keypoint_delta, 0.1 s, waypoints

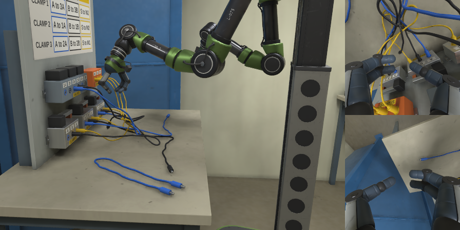R 126 183 1638, -33 94 8, -27 -1 -96, 26, tips 0 -22 130, 12 21 130, -12 21 131. L -234 221 1221, -8 99 8, -67 1 -74, 26, tips 0 22 129, 12 -21 131, -12 -21 131. Base. Camera 405, 0 25 97, 100 -1 0

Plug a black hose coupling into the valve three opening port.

R500499500499500496502500504t500501499i500500500m500500500 L501522507506501495494502493t500500500i500501500m500500500 B500500500
